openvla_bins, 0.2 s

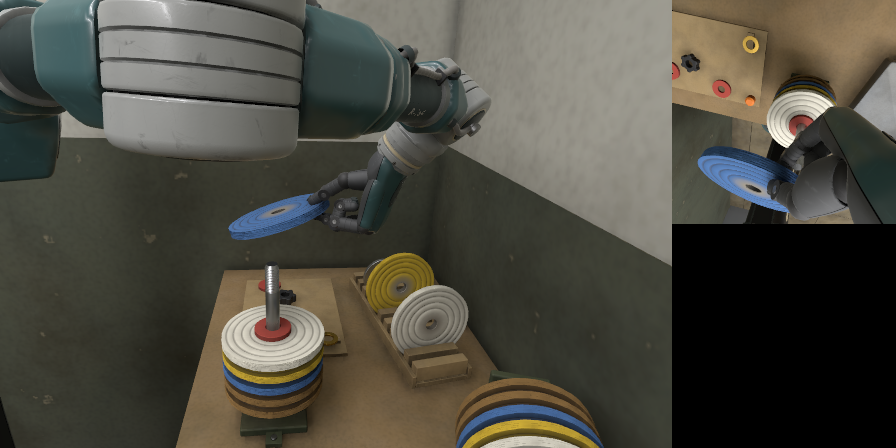R -24 -23 598, -90 9 43, 23 93 28, 0, tips 15 36 124, 16 57 125, 7 45 63, -10 42 56, -22 42 51. Base. Camera 527, 4 -93 -36

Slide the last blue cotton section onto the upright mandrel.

122 147 102 142 155 172 0 128 128 128 128 128 128 128 128 128 128 128 128 128 128 128 128 128 128
